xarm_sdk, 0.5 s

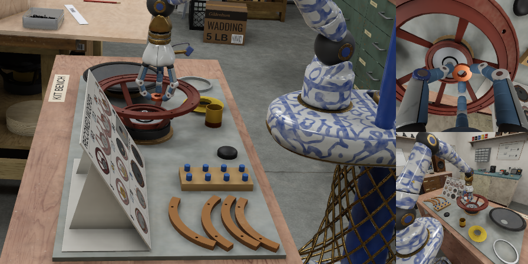R 547 23 142, -1 0 -100, 16 99 0, 36, tips 0 -26 146, 22 13 146, -22 13 146. Base. Camera 660 1609 796, -13 -89 -43, -99 11 7
arm.set_servo_cartesian([547.0, 22.8, 142.3, 179.9, -0.5, 170.6])
arm.set_gripper_position(213)
arm.move_thumb(0.0, -25.9, 146.2)
arm.move_index(22.2, 13.0, 146.0)
arm.move_middle(-22.1, 12.9, 146.0)
base.move(0.0, 0.0, 0.0)

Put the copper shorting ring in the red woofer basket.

arm.set_servo_cartesian([578.5, -5.5, 97.5, 179.9, 0.0, 170.5])
arm.set_gripper_position(126)
arm.move_thumb(0.0, -17.9, 143.3)
arm.move_index(12.4, 7.5, 142.0)
arm.move_middle(-12.3, 7.4, 141.9)
base.move(0.0, -0.1, 0.0)
